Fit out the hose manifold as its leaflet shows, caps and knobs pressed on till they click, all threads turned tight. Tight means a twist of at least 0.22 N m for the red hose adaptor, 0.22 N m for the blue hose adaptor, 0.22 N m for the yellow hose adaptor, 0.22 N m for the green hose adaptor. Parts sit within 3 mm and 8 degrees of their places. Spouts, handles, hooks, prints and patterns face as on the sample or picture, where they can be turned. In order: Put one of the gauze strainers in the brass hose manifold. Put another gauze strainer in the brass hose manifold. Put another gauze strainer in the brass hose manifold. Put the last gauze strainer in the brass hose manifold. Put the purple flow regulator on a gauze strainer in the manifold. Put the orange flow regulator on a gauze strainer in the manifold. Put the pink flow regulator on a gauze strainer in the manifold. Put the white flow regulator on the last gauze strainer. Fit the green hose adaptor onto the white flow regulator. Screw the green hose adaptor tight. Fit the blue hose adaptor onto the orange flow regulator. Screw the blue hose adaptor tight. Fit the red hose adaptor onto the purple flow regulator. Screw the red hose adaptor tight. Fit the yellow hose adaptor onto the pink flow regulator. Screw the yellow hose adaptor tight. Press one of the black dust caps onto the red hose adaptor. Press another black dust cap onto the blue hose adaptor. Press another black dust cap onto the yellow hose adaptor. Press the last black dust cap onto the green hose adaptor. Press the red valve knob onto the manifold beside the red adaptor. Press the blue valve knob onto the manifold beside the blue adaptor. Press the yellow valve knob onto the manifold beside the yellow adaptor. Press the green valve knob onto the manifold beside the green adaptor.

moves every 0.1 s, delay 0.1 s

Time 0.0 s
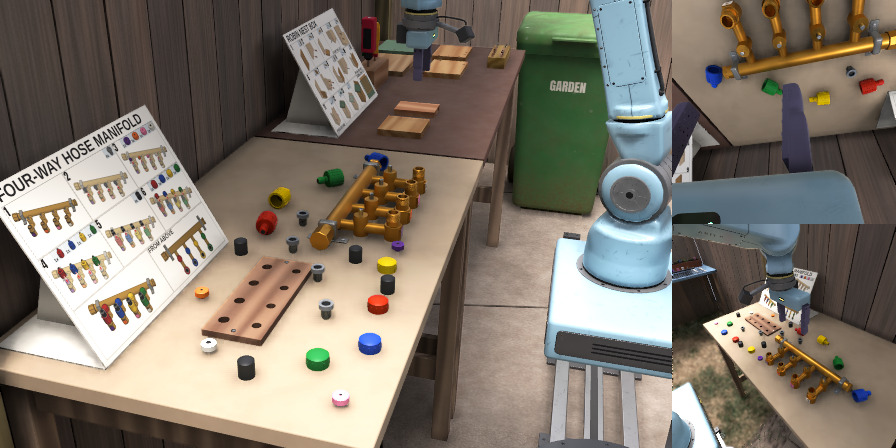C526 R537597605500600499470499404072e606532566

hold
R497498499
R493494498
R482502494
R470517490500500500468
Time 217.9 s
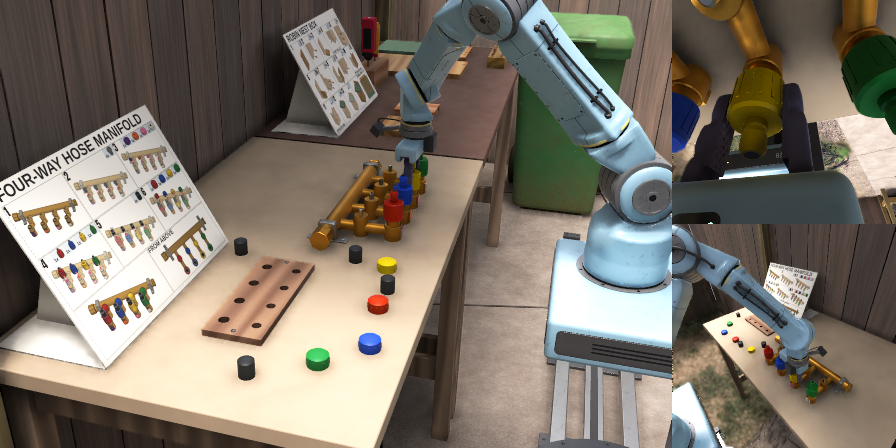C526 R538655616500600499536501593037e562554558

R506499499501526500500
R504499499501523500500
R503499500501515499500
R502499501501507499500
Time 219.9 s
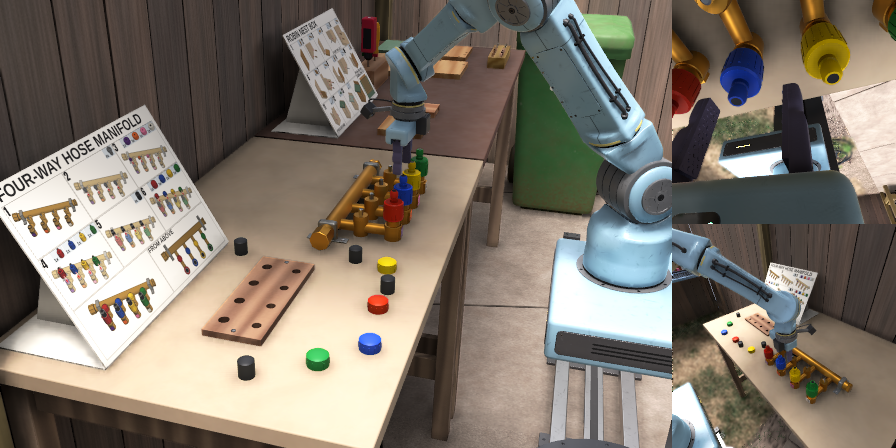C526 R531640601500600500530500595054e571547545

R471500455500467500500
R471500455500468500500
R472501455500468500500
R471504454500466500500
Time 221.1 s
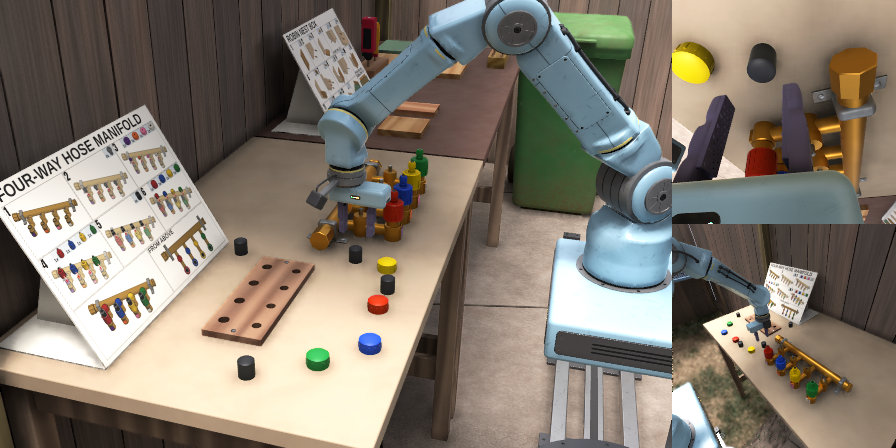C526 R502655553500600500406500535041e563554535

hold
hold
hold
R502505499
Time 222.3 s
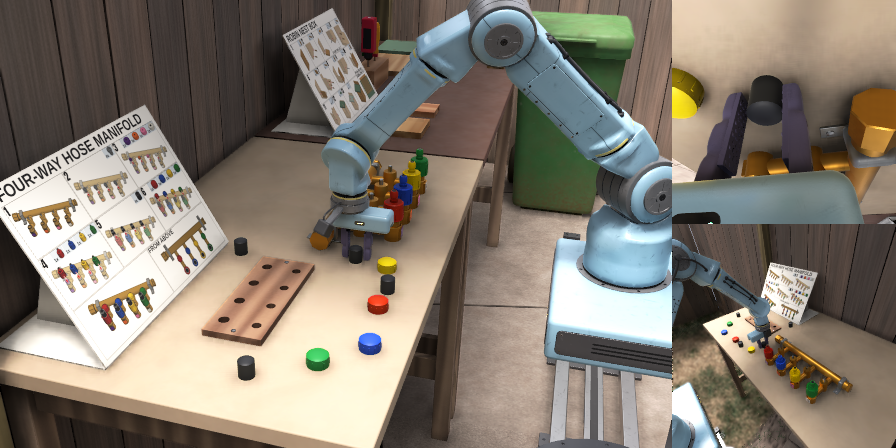C526 R503666552500600500405500530025e559559535

hold
R500494500
R501486500500497500500
R501474499500488500500
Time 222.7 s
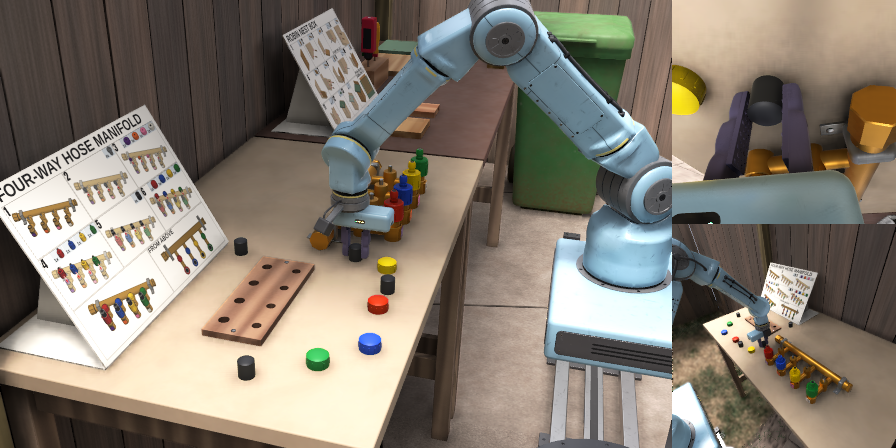C526 R503665552500600500405500530024e559558535

R501464499500478500500
R503457502500470500500
R507457505500466500500
R513463512500465499500
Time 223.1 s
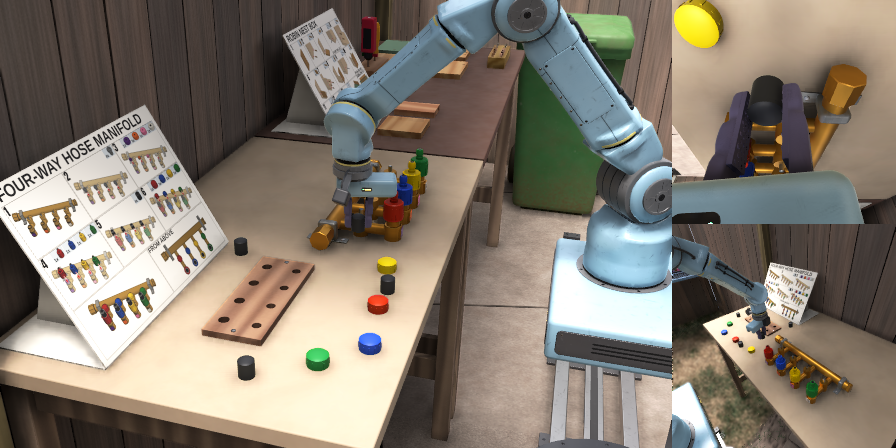C526 R504648552500600500400500493024e567550539

R520470521500465499500
R526479528500466500500
R529486531500467500500
R528493530501469499500
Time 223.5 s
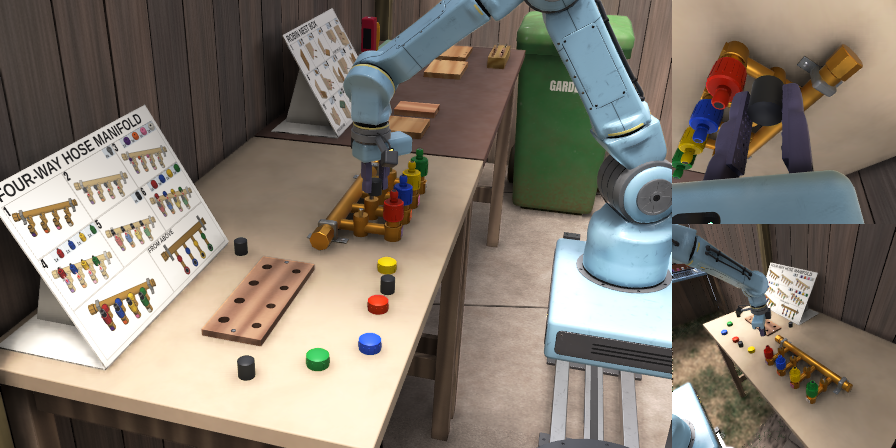C526 R514636562500600499417499444024e579542548

R524500525501471499500
R515505515500478500500
R506508507500487500500
R502506502500494500500
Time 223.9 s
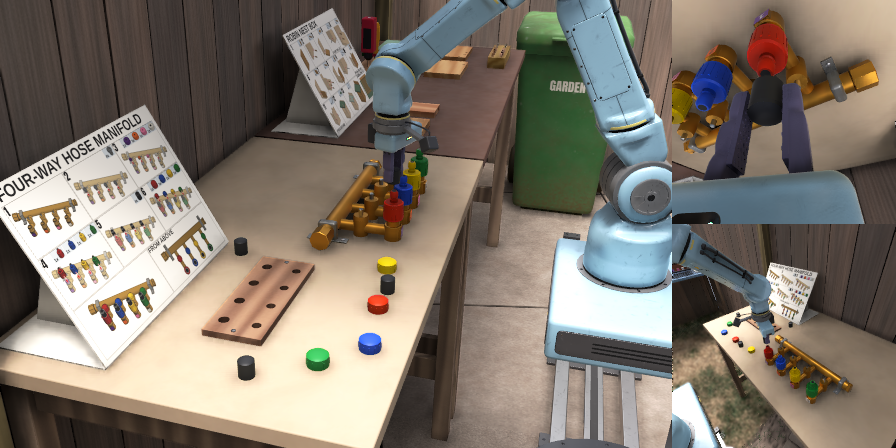C526 R522636571500600500442500419024e586538555

hold
hold
hold
R500505500
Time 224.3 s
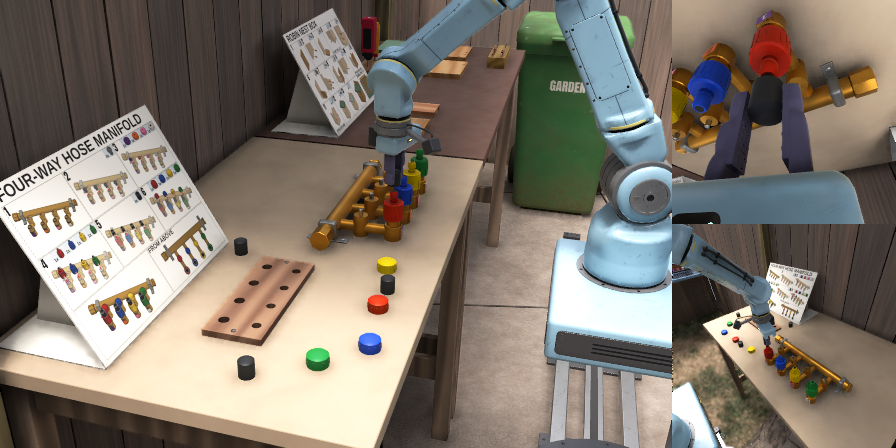C526 R523638571500600500446500416024e586538556

R501510500
R501512500
R500511500
R499511500
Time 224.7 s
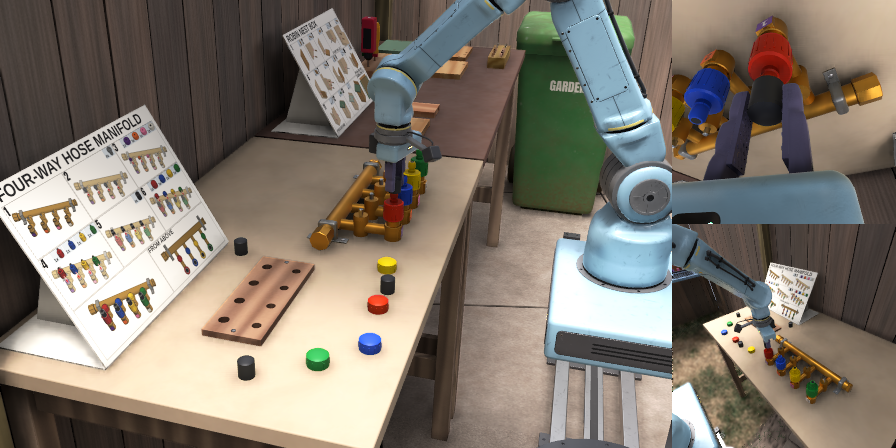C526 R523641571500600500446500416024e584539556

R500512500
R501511500
R500510500
R500508500
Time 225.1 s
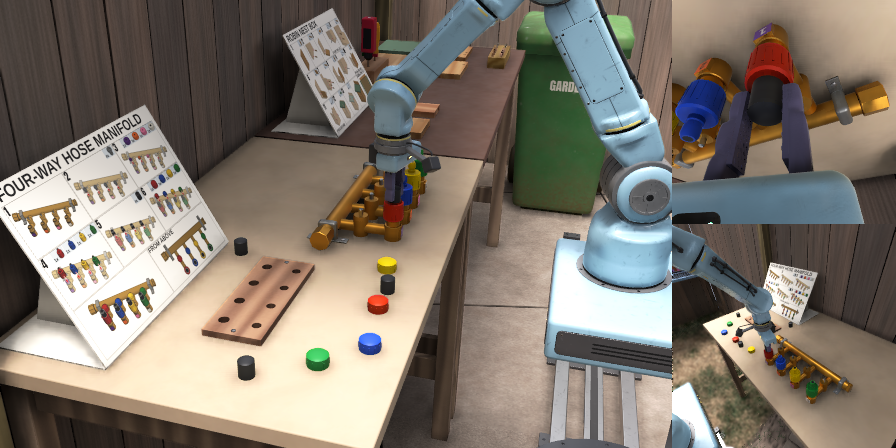C526 R523646572500600500446500416024e581541556

R500510500
R500513500
R500516500
hold
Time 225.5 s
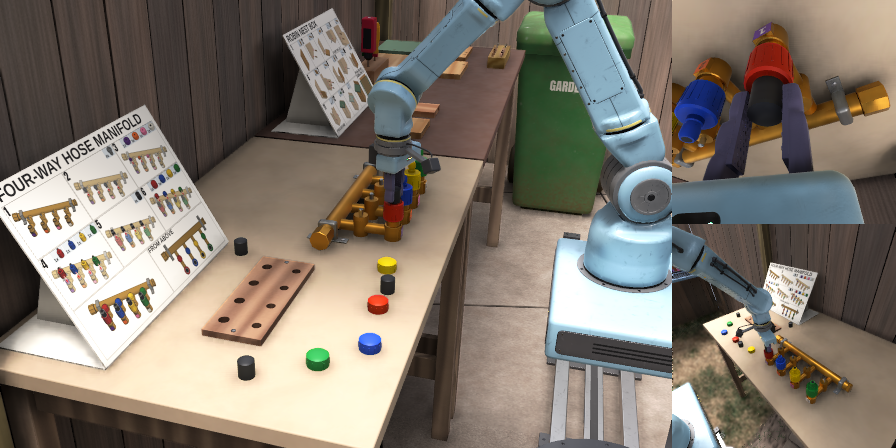C526 R523647572500600500446500416024e580541556

hold
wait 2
R500509500
R500506500
R500503500
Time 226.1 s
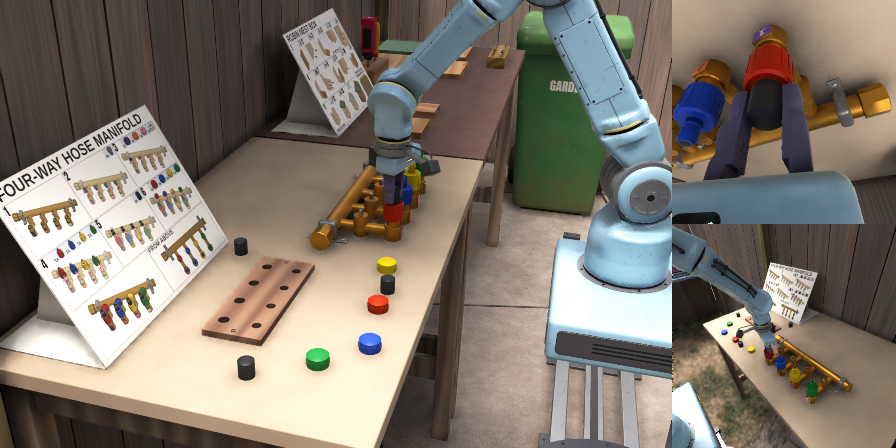C526 R523648572500600500446500416024e580541556

R500500500
R500499500
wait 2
R500499499500500500517
hold
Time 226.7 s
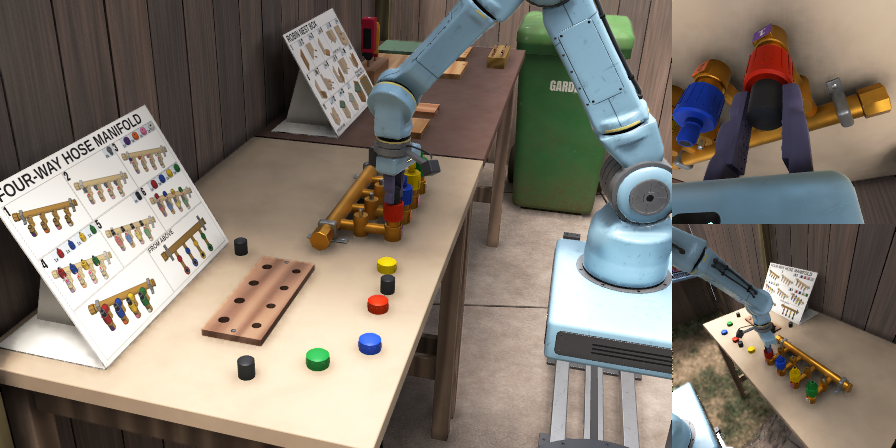C526 R523648572500600500446500416024e580541556

hold
hold
hold
hold
R499497500
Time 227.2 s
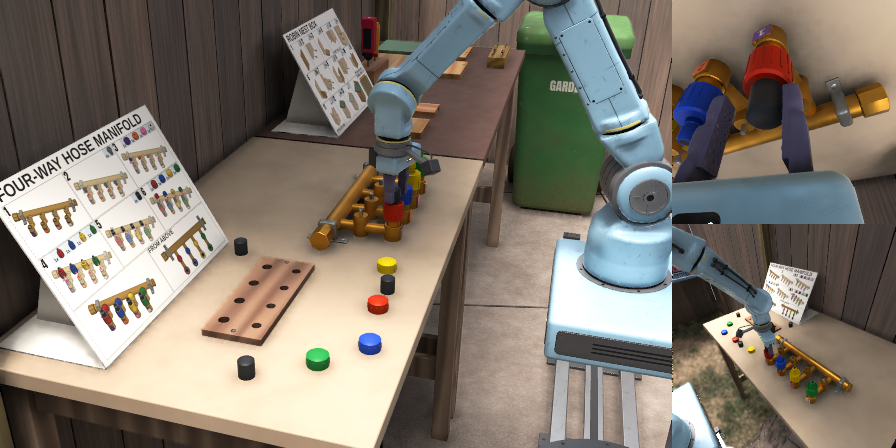C526 R523647571500600500446500416041e580541556

R499492498
R498483495500499500500
R498473491500497500500
R498477480500496499500
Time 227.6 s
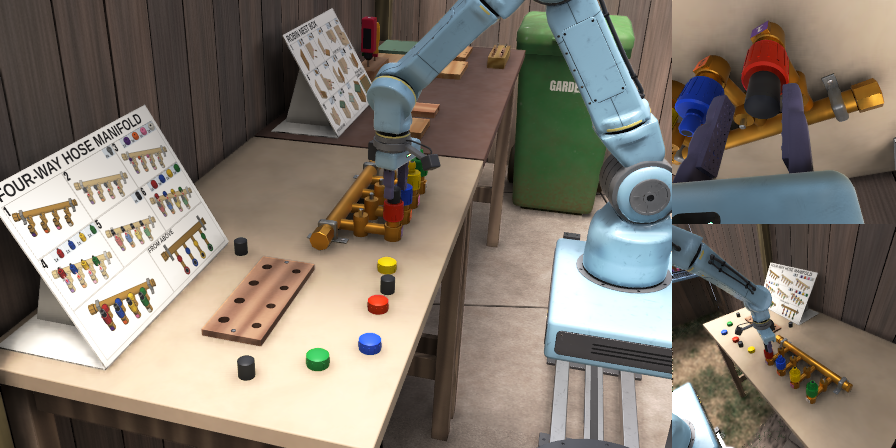C526 R522643570500600500447500415041e582540555

R496492465500495500500
R495507455500494500500
R495513453500494500500
R495515453499494500500
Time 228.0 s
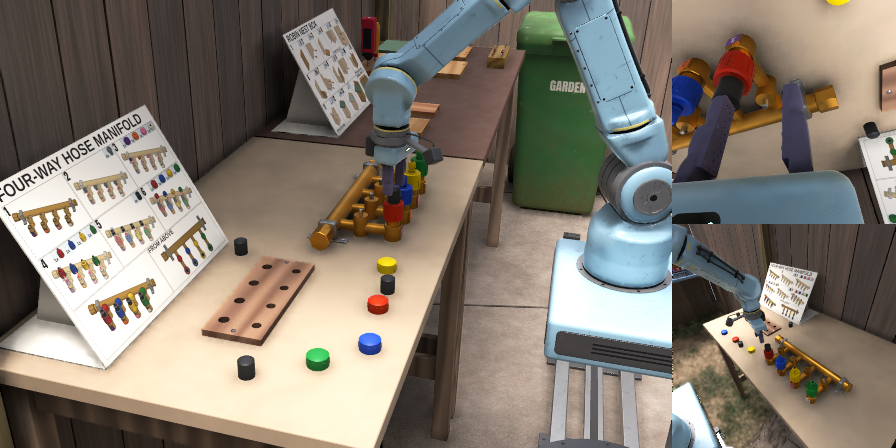C526 R521638560500600500452500412041e585538550

R495516453499494500500
R496516453500494500500
R496517454500494500500
R496519457500494500500
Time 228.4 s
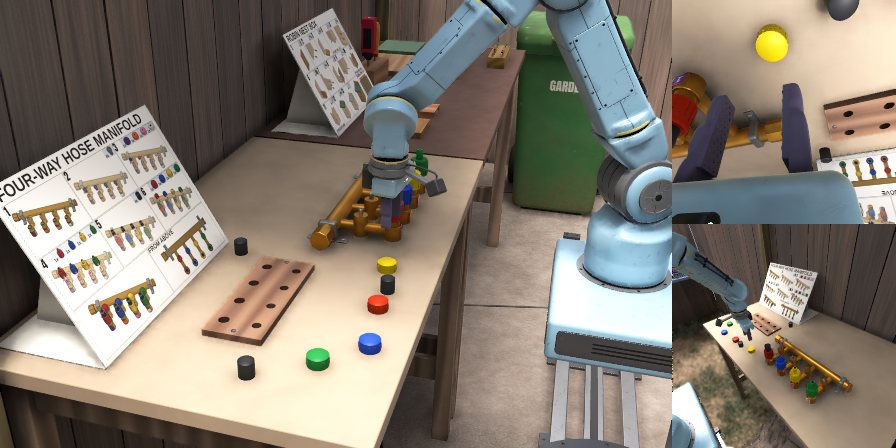C526 R519645537500600500461500408041e580541543

R496522462500495500500
R497521473500496500500
R499517485499497500500
R500511495499498500500
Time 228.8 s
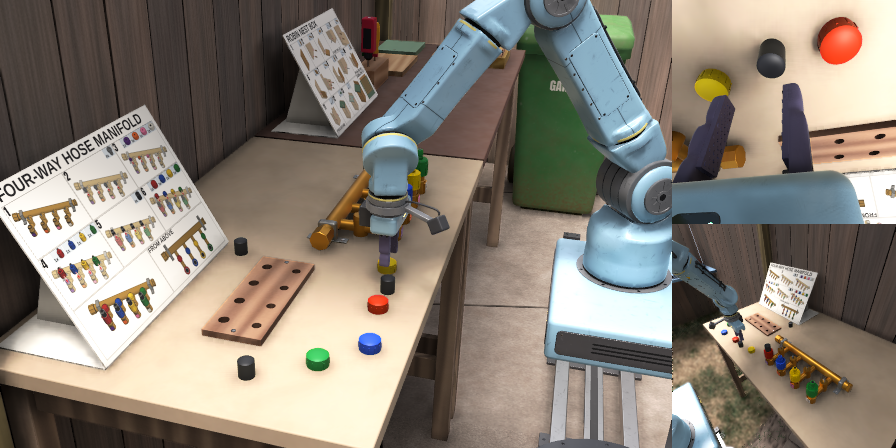C526 R518654520500600501468501405041e574546535

hold
hold
hold
R500505501
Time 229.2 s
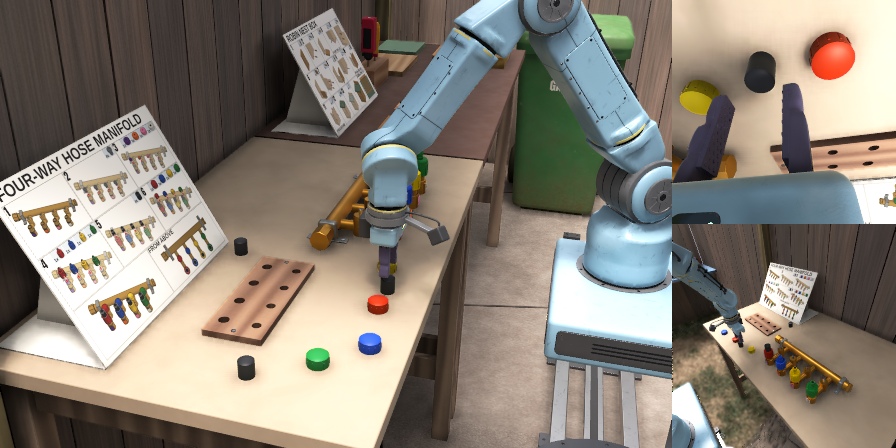C526 R518657519500600500470500405041e572548534

R501511503
R501515503
R501516503
R501515502
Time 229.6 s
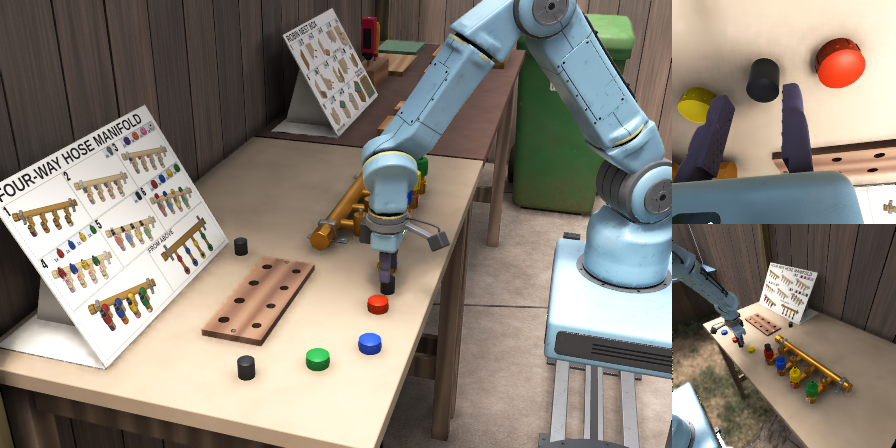C526 R518661520500600500470500405041e570549534

R501512502500500500472
R501507501
R500502501
hold
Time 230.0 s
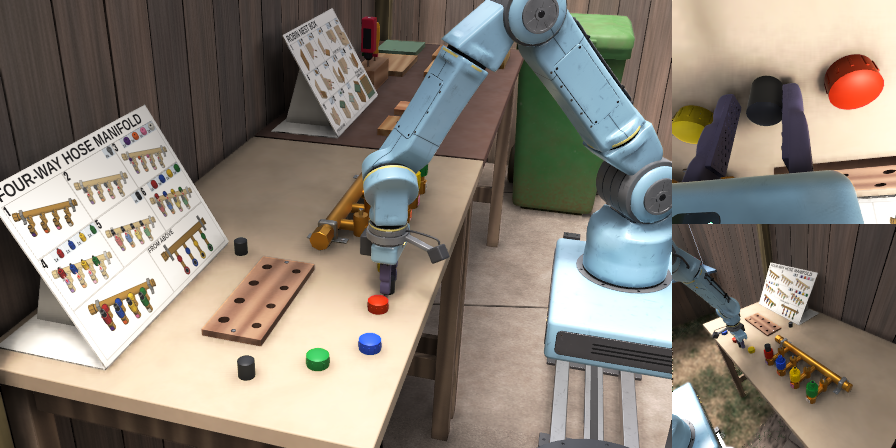C526 R518666521500600500470500405030e567552533

hold
hold
hold
hold
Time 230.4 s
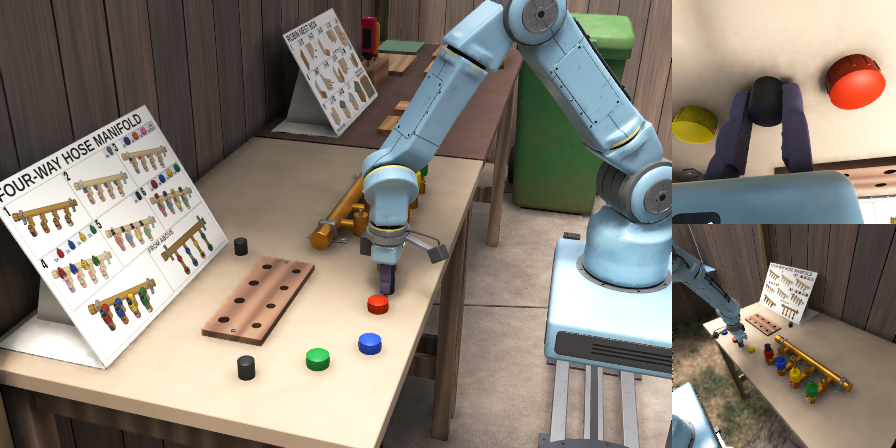C526 R518666521500600500470500405024e567552534

R500494501
R500485501
R500472502
R501462505
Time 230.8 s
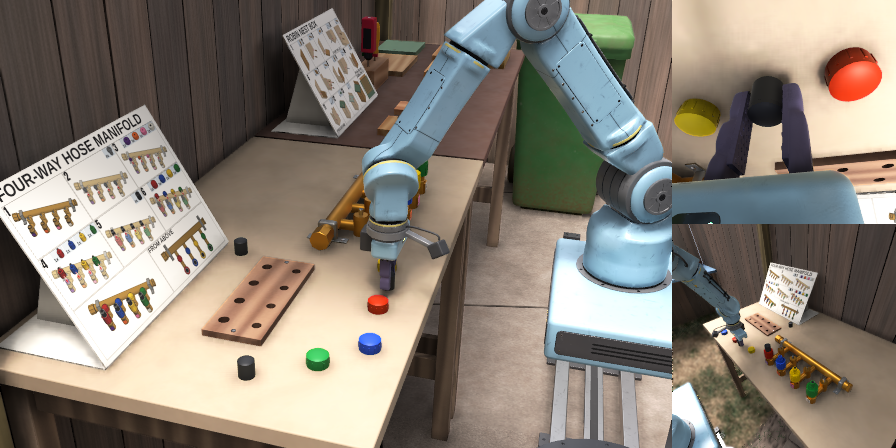C526 R518663521500600500470500405024e569550534

R502457512
R503457520
R505463531
R507471539
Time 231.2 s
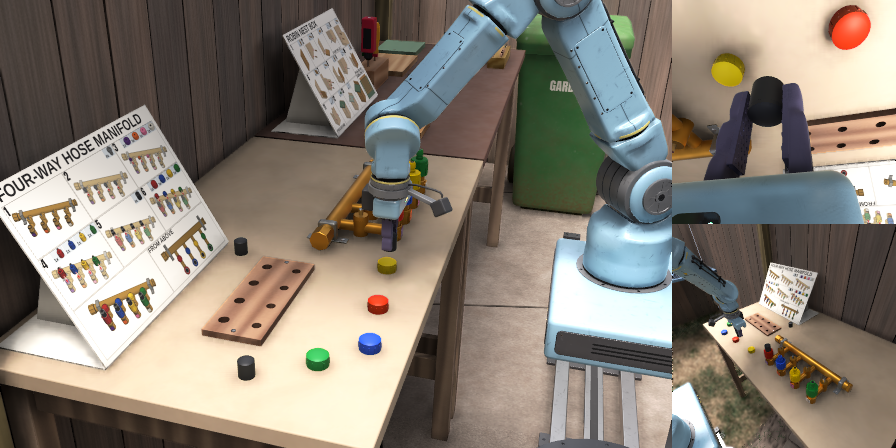C526 R519648525500600500470500405024e580542539

R508480545
R508487548501500500500
R508492550
R508494550
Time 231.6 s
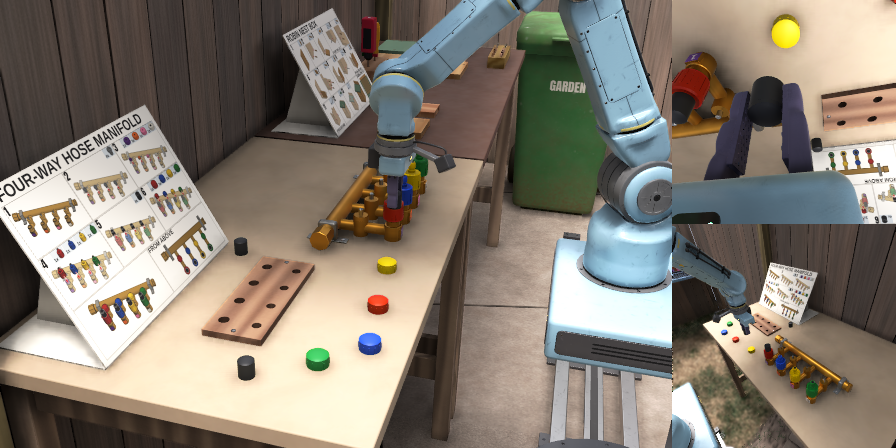C526 R522636542500600499470499405024e588537548

R509495550
R509495550
R509496551
R508499550
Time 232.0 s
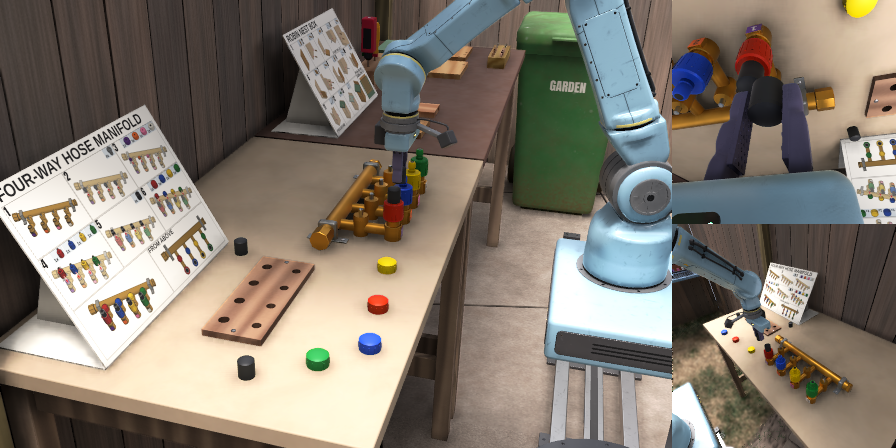C526 R526633567500600500470500404024e591536555

R508504546
R507509540
R505512527
R502512512
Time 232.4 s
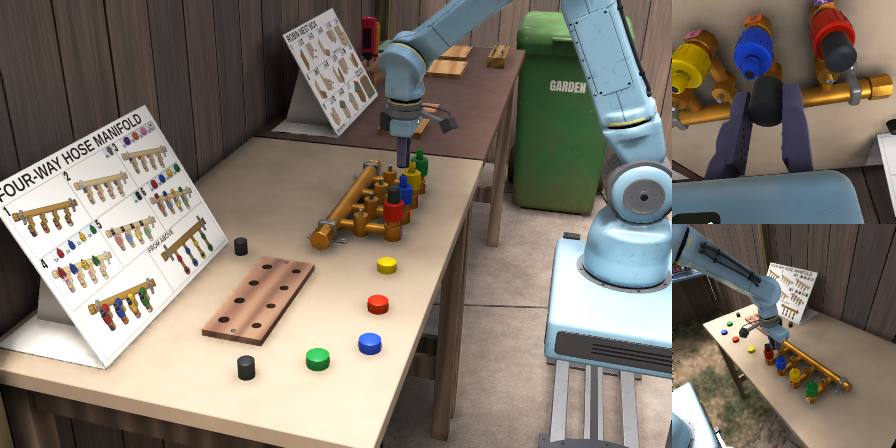C526 R529635587500600500470500405024e590537562

R501507503
R500502501
hold
hold
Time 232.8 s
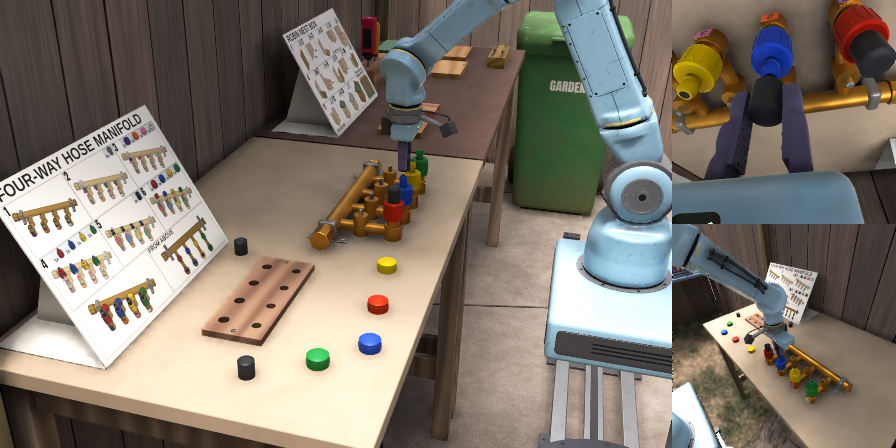C526 R530638590500600500470500405024e588538564

R500505499
R500509499
R499512499
R500512500
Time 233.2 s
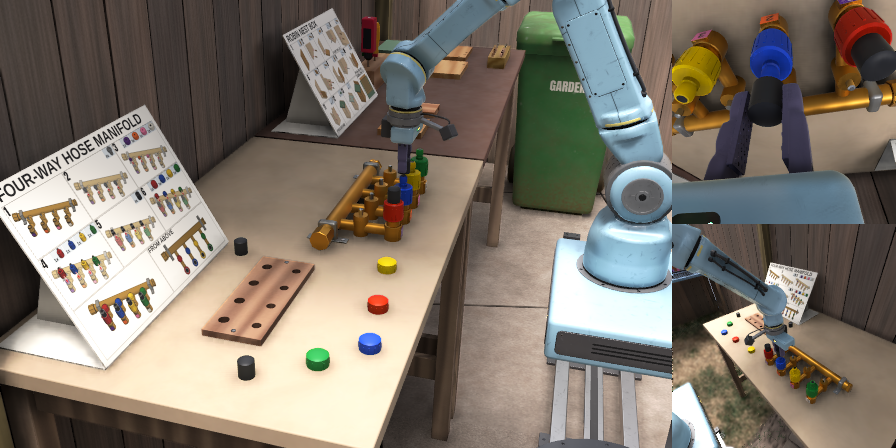C526 R530640590500600500470500405024e587538564

R500512500
R500511500
R500510500
R500510500
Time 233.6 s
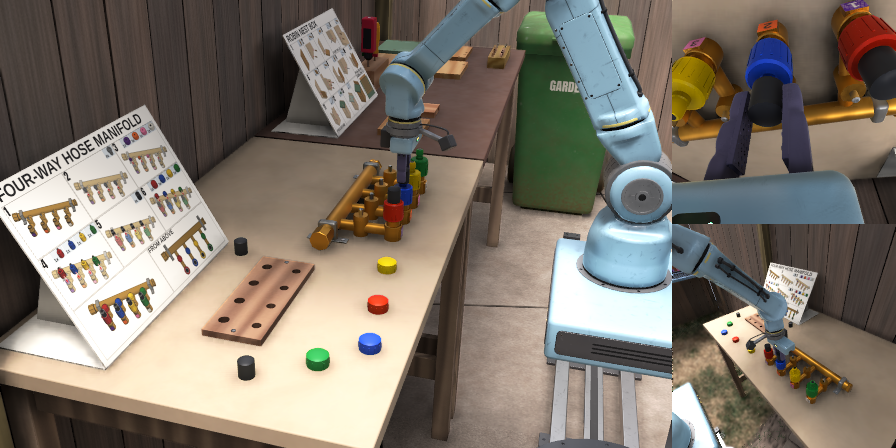C526 R530644590500600500470500405024e584540565

R500509500
R500510500
R500513500
R500515500
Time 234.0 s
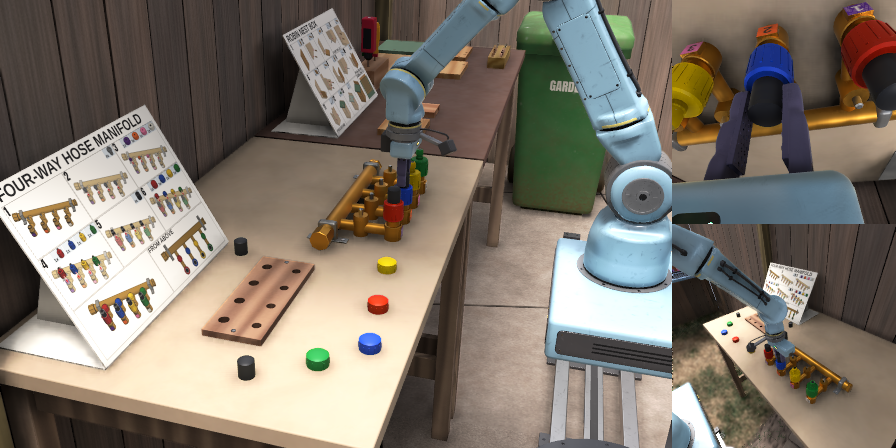C526 R530647590500600500470500405024e583540566

R500516499
hold
hold
R500511500
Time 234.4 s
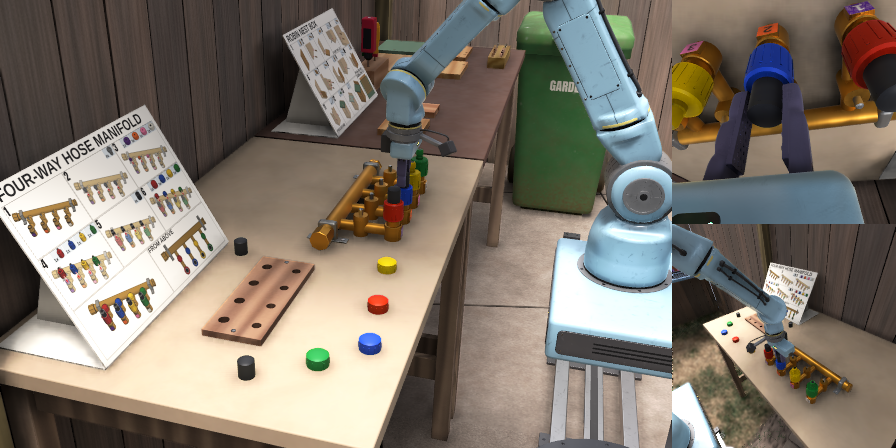C526 R530647590499600501470501405024e583540565

R500506499
R500502499
R500498499
R500497499
